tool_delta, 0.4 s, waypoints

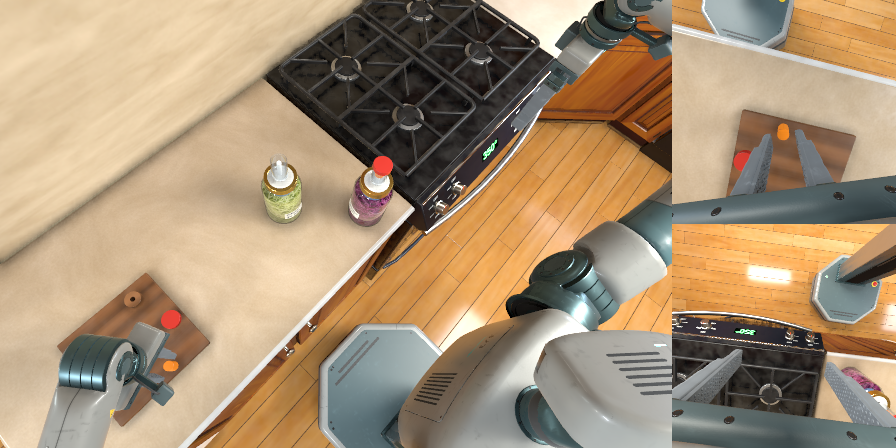R 458 584 504, 0 100 0, -70 0 -71, 128. L -282 834 11, 0 100 0, -37 0 -93, 36. Base. Camera 913, 8 93 37, 100 -8 0

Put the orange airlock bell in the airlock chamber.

R500500500 L500499525500500500500 B500500500
